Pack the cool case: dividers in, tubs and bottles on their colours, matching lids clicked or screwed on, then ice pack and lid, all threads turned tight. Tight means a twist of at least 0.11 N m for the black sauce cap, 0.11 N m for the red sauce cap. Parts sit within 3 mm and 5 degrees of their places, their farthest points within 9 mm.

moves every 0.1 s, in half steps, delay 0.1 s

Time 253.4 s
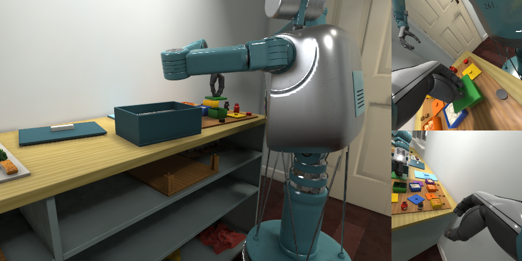C516 R585509638483595473402485511048t515515624i521578626m504578625e649439596 L524538541501600501426501432007t514464625i524443625m506440625e483505460

L510518515
L503514504
L500506502500500500500
hold
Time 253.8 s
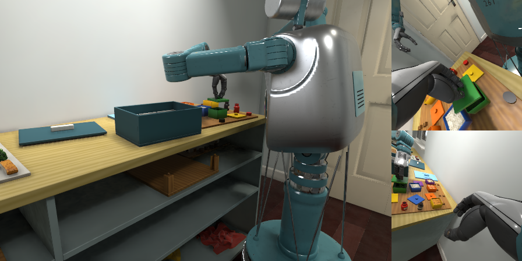C516 R585509638483595473402485511048t515515624i521578626m504578625e649439596 L527541545501600501423502436008t515464625i524442626m506440625e484507466

hold
hold
L500520498500492500500
L501542496500484500500
L501544496
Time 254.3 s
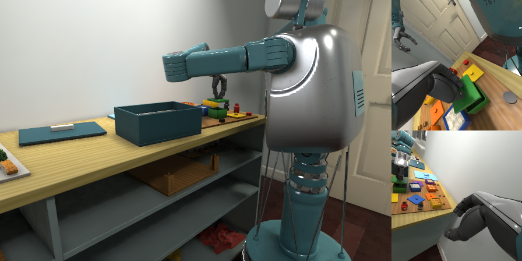C516 R585509638482595473402485511048t515515624i521578626m504578625e649439596 L527542545501600501424501435008t515464625i524442626m506440625e484507465

L500532498
R500500500 L500520500
L500514500
L500512500
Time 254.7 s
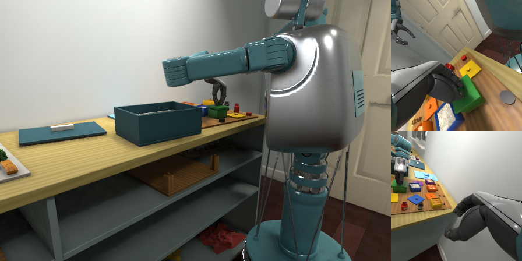C516 R585509638482595472402485511048t515515624i521578626m504578625e649439596 L527549545501600501427501431008t515464625i524442626m506440625e484511463

L500512500
L500516500
L500520500
L500526500
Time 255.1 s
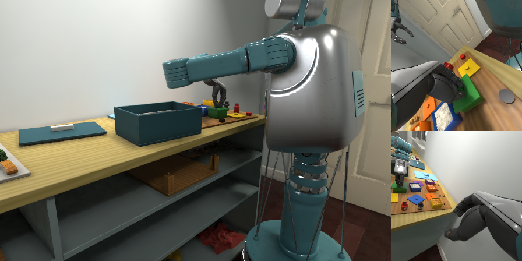C516 R585509638482595473402485511048t515515624i521578626m504578625e649439596 L527552545501600501428502431008t515464624i524442626m506440625e485512463

L500532500
L500534500
L500532498
L500520498
